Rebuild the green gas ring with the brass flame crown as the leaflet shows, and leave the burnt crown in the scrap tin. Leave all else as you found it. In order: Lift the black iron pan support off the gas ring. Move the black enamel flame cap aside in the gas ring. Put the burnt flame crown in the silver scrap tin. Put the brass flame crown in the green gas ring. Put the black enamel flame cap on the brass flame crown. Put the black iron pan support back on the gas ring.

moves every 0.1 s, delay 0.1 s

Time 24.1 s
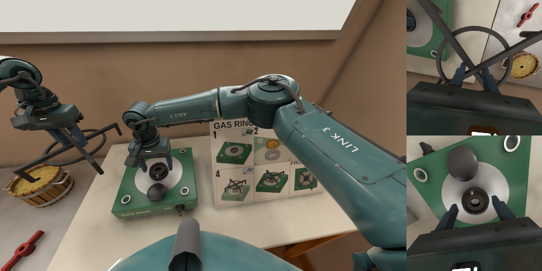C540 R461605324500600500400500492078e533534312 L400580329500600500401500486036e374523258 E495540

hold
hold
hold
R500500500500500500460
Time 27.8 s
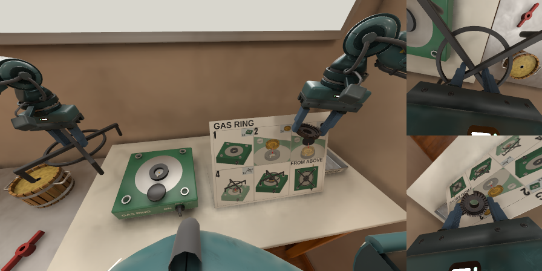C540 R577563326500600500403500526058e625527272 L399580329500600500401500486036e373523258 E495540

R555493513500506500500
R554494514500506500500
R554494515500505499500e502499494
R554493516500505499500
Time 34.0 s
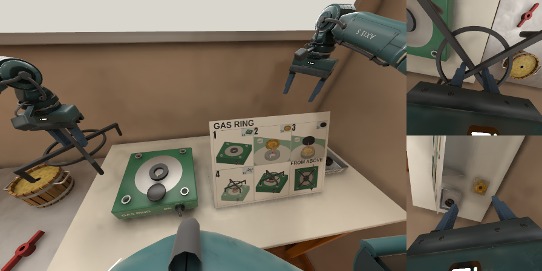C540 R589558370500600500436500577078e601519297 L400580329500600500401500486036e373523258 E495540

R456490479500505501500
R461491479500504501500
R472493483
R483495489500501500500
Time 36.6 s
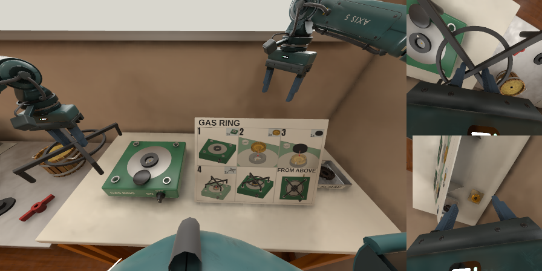C540 R562552359501600500443500582078e600514296 L400580329500600500401500486036e374523258 E495540

B491459532
B491459532
B491460532
B491461531
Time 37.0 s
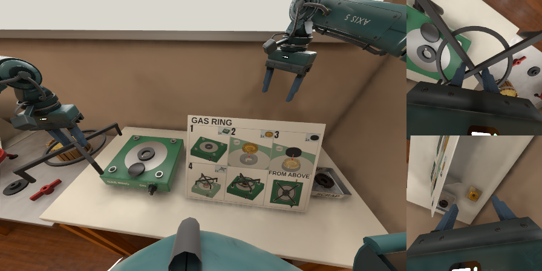C540 R562552359501600500443500582078e600514296 L400580329500600500401500486036e373523258 E495540

B491461531
B491462530
B491463529
B492465528
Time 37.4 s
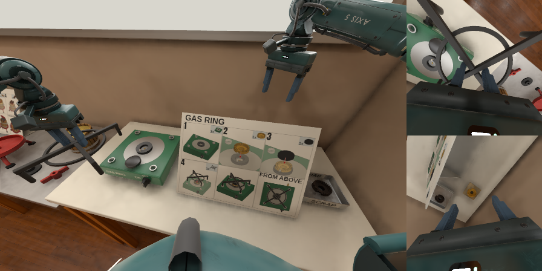C540 R562552359501600500443500582078e600515296 L399580329500600500401500486036e373523258 E495540

B493467527
B493470525
B493472522
B494475520
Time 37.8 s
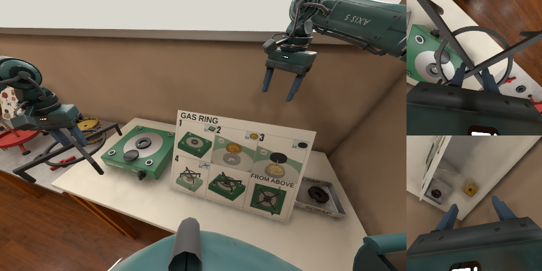C540 R562552359500600500443500582078e600514296 L399580329500600500401500486036e373523258 E495540

B495477518
B495481515
B496484513
B497487510
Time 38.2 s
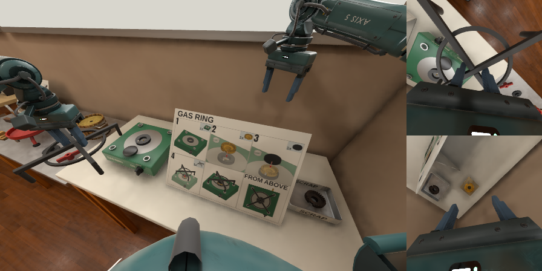C540 R562552359500600500443500582078e600514296 L399580328500600500401500486036e373523258 E495540

B498491507
B498495504
hold
hold
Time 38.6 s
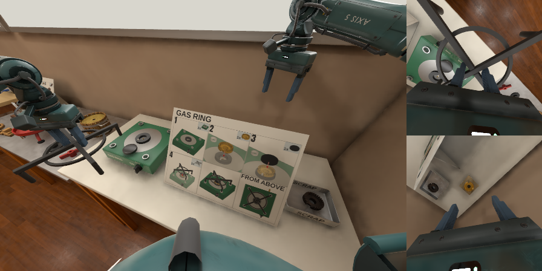C540 R562552359500600500443500582078e600514296 L399580328500600500401500486036e373523258 E495540

hold
hold
hold
R501501499
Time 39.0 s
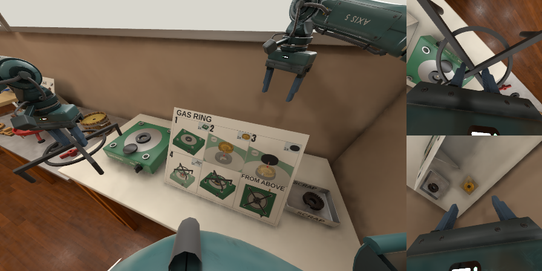C540 R562552359500600500443500582078e600514296 L400580329500600500401500486036e373523258 E495540

R502507499
R503516499
R506530498
R509542497
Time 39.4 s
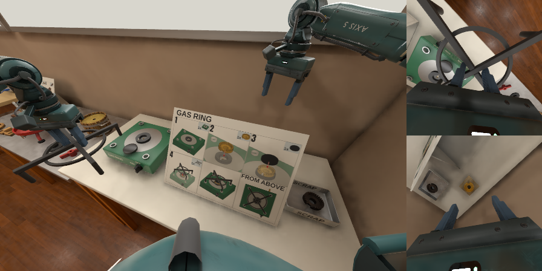C540 R563556358500600500443500582078e602516296 L400580329500600500401500486036e374523258 E495540

R511551497
R511555497500500501500
R511556497e512520496
R511556497
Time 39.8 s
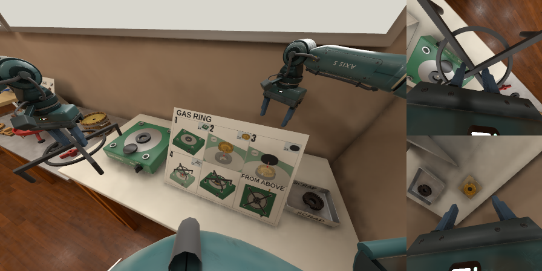C540 R567578357500600500443500582078e608525294 L400580329500600500401500486036e374523258 E495540

R511556497
R511556497
R511553497
R510548497
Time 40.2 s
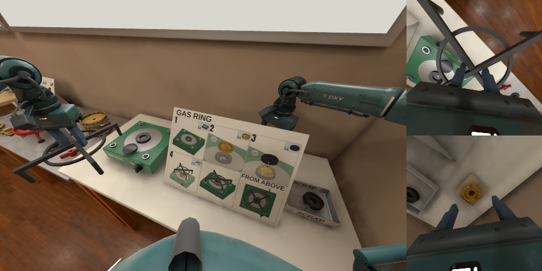C540 R572602356500600500443500582078e611534293 L400579329500600500401500486036e373523258 E495540

R507535498
R505522499
R502510499
hold
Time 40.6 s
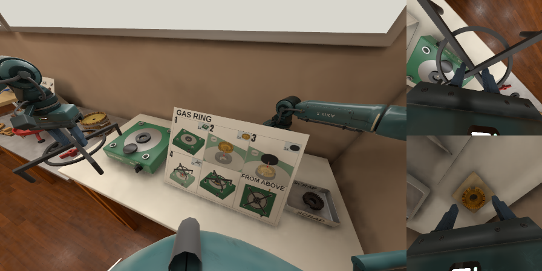C540 R574615355500600500443500582078e612540293 L400579329500600500401500486036e374523258 E495540

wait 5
R500500500
hold
hold
R500505500
R500511499e497499503
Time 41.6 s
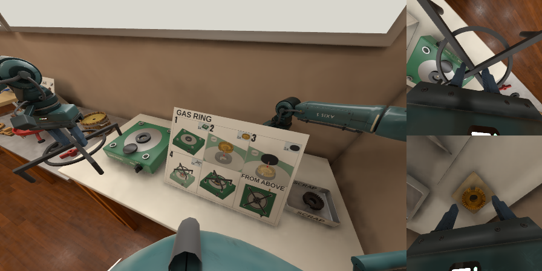C540 R574615355500600500443500582078e612540293 L400580329500600500401500486036e374523258 E495540

R500514499e498501502
R500512500
R501510500
R501507500
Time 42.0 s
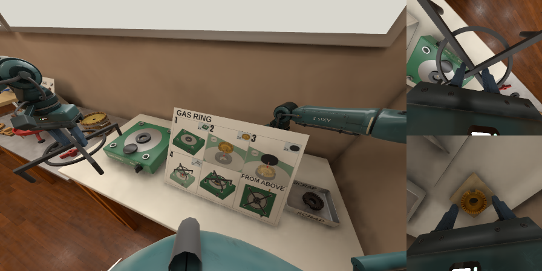C540 R574621355500600500443500582078e612541294 L400580329500600500401500486036e374523258 E495540

R500504500
hold
hold
hold
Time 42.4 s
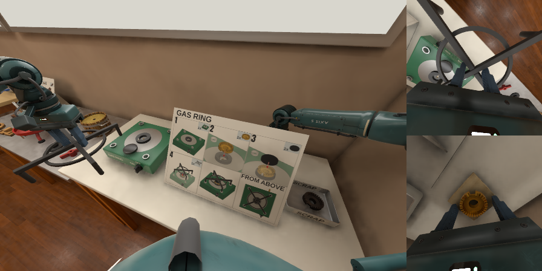C540 R574623355500600500443500582078e611542294 L400580329500600500401500486036e374523258 E495540

R500499499500500500460
R500499499500500500460
R501500500500500500460
R501500500500500500460
R500500500500500500460
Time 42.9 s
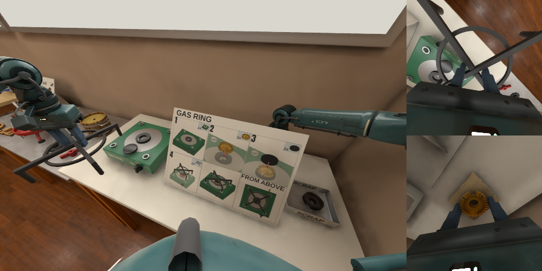C540 R574623355500600500443500582058e611542294 L400580329500600500401500486036e374523258 E495540

R500500499500500500490
R500497499500500500490
R500491499500500500490
R499481500
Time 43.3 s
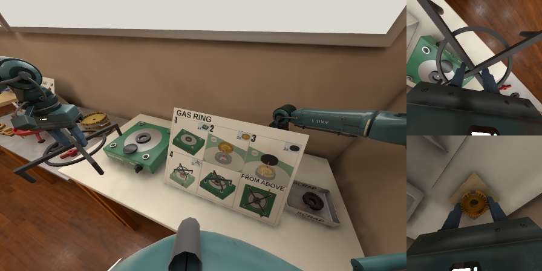C540 R574622354500600500443500582058e611542294 L400580329500600500401500486036e373523258 E495540

R497470500
R492459499500499500500
R484451499500498500500
R479448499500496500500
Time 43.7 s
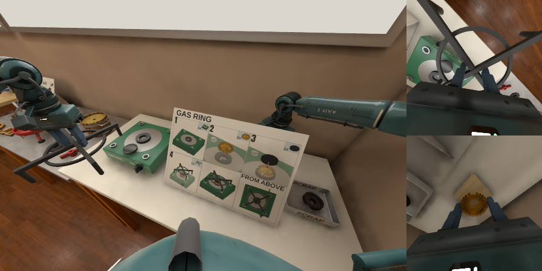C540 R572608355500600500442500582058e612538293 L399580329500600500401500486036e373523258 E495540

R477447499500495500500e490476505
R474448499499495500500e487478507
R470450499500495500500e483479510
R467453499500495500500e480479511
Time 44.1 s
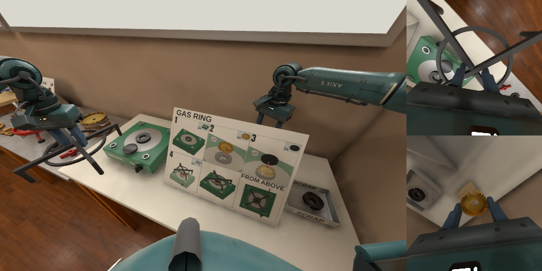C540 R561586355500600500437500578058e608529295 L400580329500600500401500486036e374523258 E495540

R466454499500495500500e477478511
R465454499500495500500
R465453499500495500500
R467454498500495500500
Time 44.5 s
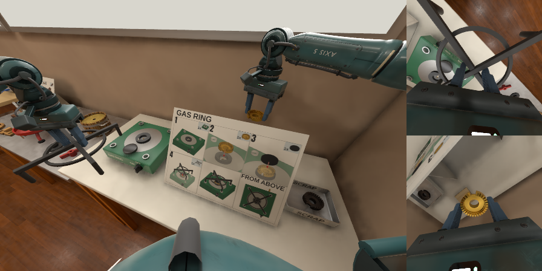C540 R546567355500600500431500573058e599520299 L400580329500600500401500486036e373523258 E495540

R468457498500496500500
R474465499500497500500
R482476500
R491487500
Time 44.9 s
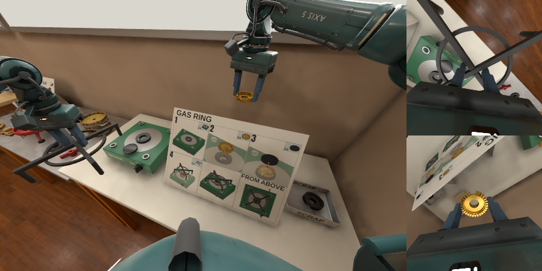C540 R534550355500600500428500569058e587512303 L400580329500600500401500486036e374523258 E495540

R497494499
hold
hold
hold
B500501500
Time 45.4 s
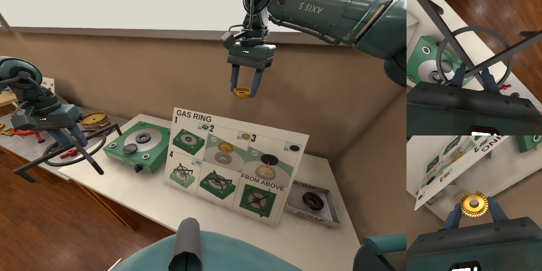C540 R533548355500600500428500569058e585511303 L400580329500600500401500486036e374523258 E495540

B502505500
B503510500
B505515500
B506519499
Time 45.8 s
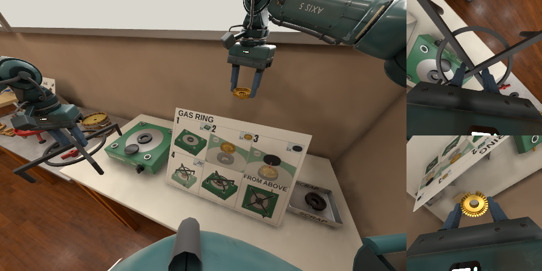C540 R533548355500600500428500569058e585511303 L399580328500600500401500486036e374523258 E495540

B508524499
B509528499
B510531500
B511533500
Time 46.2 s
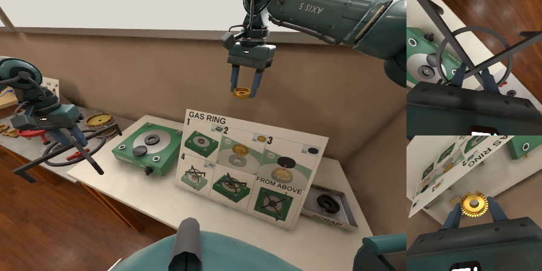C540 R533548355500600500428500569058e586511303 L399580329500600500401500486036e375523257 E495540

B512536499
B513537499
B513538499
B512538499
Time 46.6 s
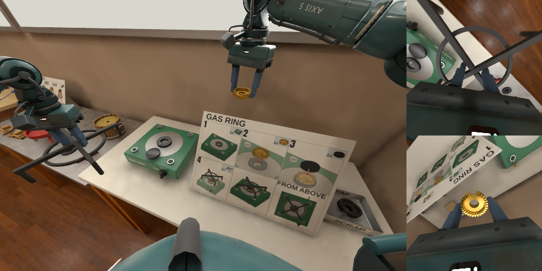C540 R533548355500600500428500569058e587511303 L400580329500600500401500486036e376523257 E495540

B512538499
B512536500
B512534500
B510531499
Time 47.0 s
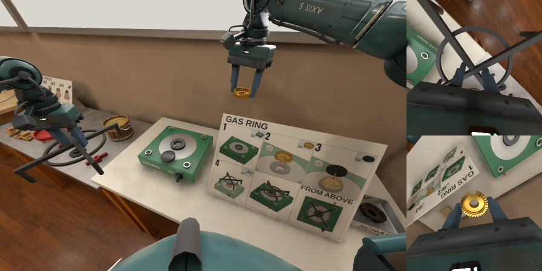C540 R533548355500600500428500569058e587511303 L400580329500600500401500486036e376523257 E495540

B509529499
B508525499
B507520500
B505515500
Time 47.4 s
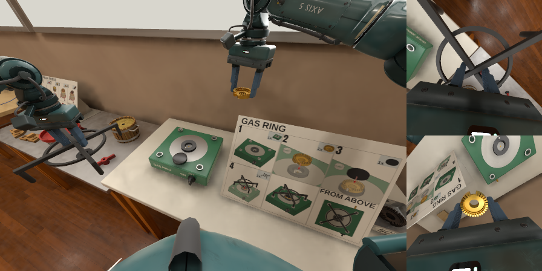C540 R533548355500600500428500569058e586511303 L400580329500600500401500486036e375523258 E495540

B504511500
B502506500
hold
hold
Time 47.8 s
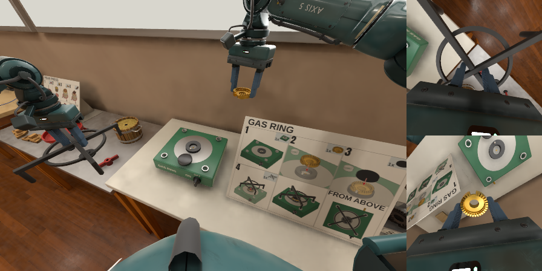C540 R533548355500600500428500569058e585511303 L400580329500600500401500486036e374523258 E495540

hold
hold
hold
R494501500500499500500
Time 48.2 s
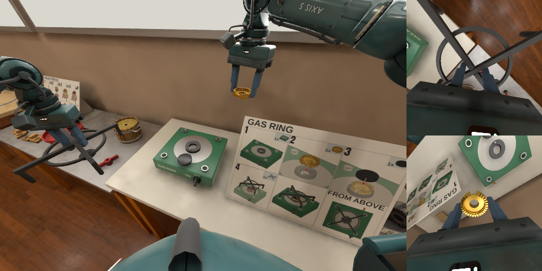C540 R533548355500600500428500569058e585511303 L400580329500600500401500486036e374523258 E495540

R487504500500498500500
R474509500500496500500
R464515501500493500500
R460526501500490500500
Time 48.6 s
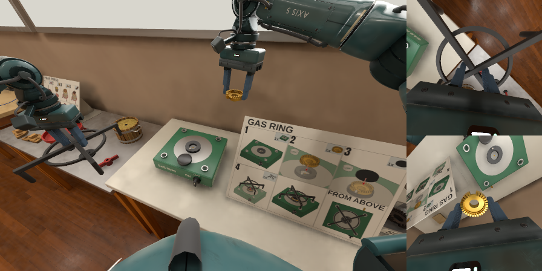C540 R525551355500600500425500566058e581511305 L400580329500600500401500486036e373523258 E495540

R463535502501488500500
R468542502501486500500
R471545501500486501500
R473546501500486501500
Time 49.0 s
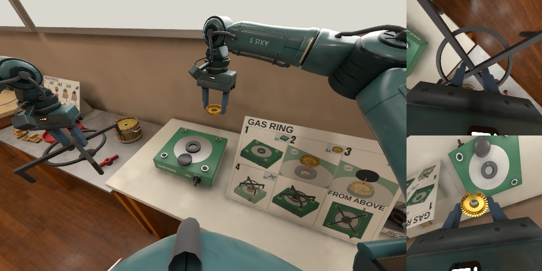C540 R510566356501600500414501551058e570517310 L400580329500600500401500486036e374523258 E495540

R473546501500486500500
R472546501500486500500e477519506
R473545501501488500500e477520505
R475542501501490500500
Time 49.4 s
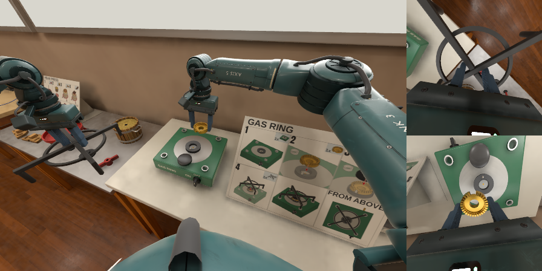C540 R498586356500600500405501532058e561527314 L400580329500600500401500486036e374523258 E495540

R479539500500492500500
R486529500500496501500
R494519500
R499508500
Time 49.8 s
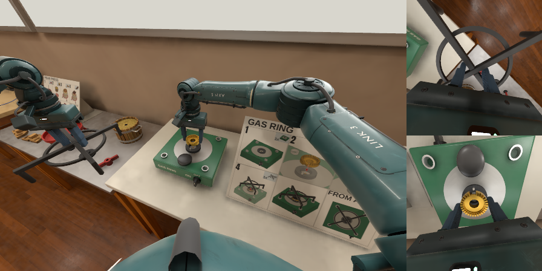C540 R490601357500600500403500524058e553536316 L400580329500600500401500486036e374523258 E495540

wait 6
R501499500
hold
hold
hold
R501501500
R501503500
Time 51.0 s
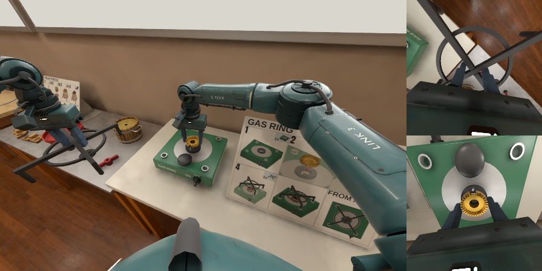C540 R490603357500600500403500524058e553537316 L400580329500600500401500486036e374523258 E495540

R501507500
R501510500
R500510500
R500507500
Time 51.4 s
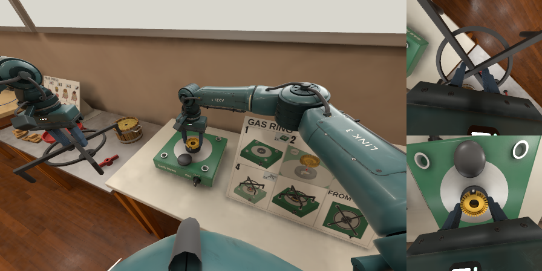C540 R490605357500600500403500524058e553538316 L400580329500600500401500486036e374523258 E495540

hold
hold
hold
R501500499500500500520
hold
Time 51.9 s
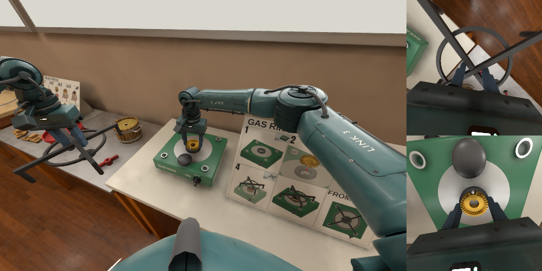C540 R490607357500600500403500524058e552540316 L400580329500600500401500486036e374523258 E495540

hold
hold
hold
hold
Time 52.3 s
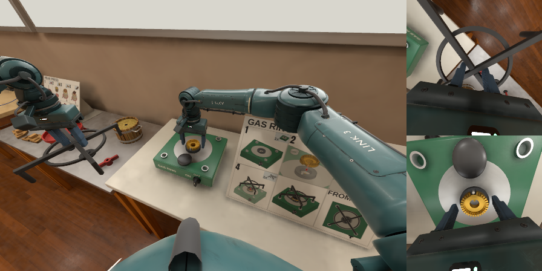C540 R491608357500600500403500524078e553539316 L400580329500600500401500486036e374523258 E495540

R500497500
R500492500
R499486495
R497482488
R492484479
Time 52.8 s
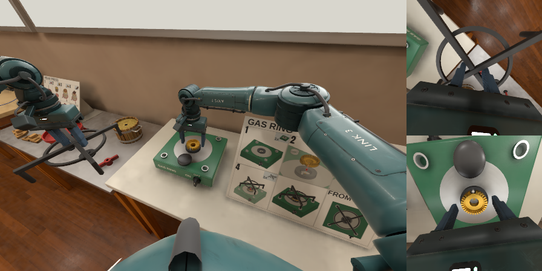C540 R490605356500600500403500524078e553538316 L400580329500600500401500486036e374523258 E495540

R487492468
R486498464
R488499467
R492501476
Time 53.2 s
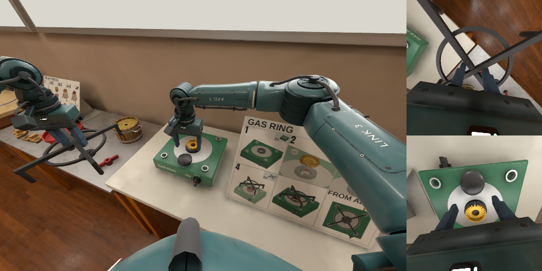C540 R486601345500600500403500524078e554534316 L400580329500600500401500486036e374523258 E495540

R495505486
R498507494
hold
hold
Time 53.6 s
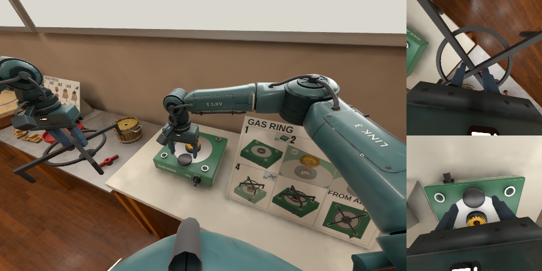C540 R483602338500600500403500524078e554534316 L400580329500600500401500486036e374523258 E495540

hold
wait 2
R501505500
R502510500
R501513500
